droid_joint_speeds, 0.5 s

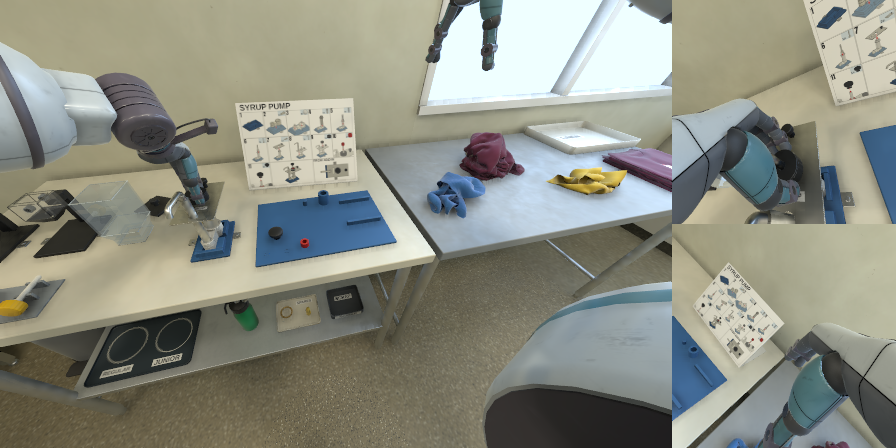R joints 40 99 20 97 97 -82 10, 601 -621 410, 0 0 -100, 100 0 0, 119, tips 21 -14 152, 30 130 154, 6 130 155. L joints 145 25 -117 99 71 -62 83, 819 0 145, 0 1 -100, -100 -3 0, 43, tips 22 -26 153, 34 -90 154, 9 -90 154. Torso joints 391. Base. Camera 220 -46 479, 62 -40 -68, -54 -84 0

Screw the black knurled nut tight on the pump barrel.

[0.00, 0.00, 0.00, 0.00, 0.00, 0.00, 0.00, 0.00, 0.000, 0.000, 0.000, 0.000, 0.000, 0.000, 0.000, 0.000, 0.000, 0.00, -0.01, 0.00, 0.00, 0.00, -0.02, 0.03, 0.63, 0.001, 0.027, 0.004, 0.002, -0.013, 0.002, 0.000, -0.017, 0.004, 0.000, 0.000, 0.000, 0.000]
